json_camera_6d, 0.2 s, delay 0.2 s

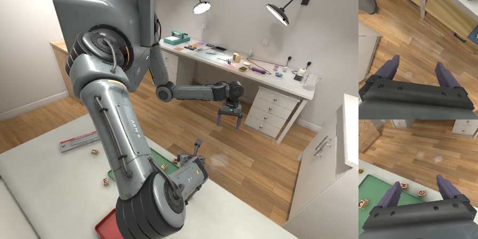R 53 184 854, 0 2 100, 99 12 0, 92. L 269 30 965, -3 85 53, -96 -17 22, 94. Base. Camera 1580, 10 -77 -63
{"right": {"position": [0.053, 0.184, 0.854], "rotation": [0.124, -0.992, 0.019, 0.992, 0.124, -0.003], "gripper": 0.092}, "left": {"position": [0.269, 0.030, 0.965], "rotation": [-0.275, 0.502, -0.820, -0.961, -0.169, 0.219], "gripper": 0.094}, "base": [0.000, 0.000, 0.000]}

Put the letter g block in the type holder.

{"right": {"position": [0.048, 0.220, 0.885], "rotation": [0.125, -0.992, 0.018, 0.992, 0.125, -0.001], "gripper": 0.036}, "left": {"position": [0.269, 0.030, 0.966], "rotation": [-0.275, 0.502, -0.820, -0.961, -0.169, 0.219], "gripper": 0.094}, "base": [0.000, 0.000, 0.000]}
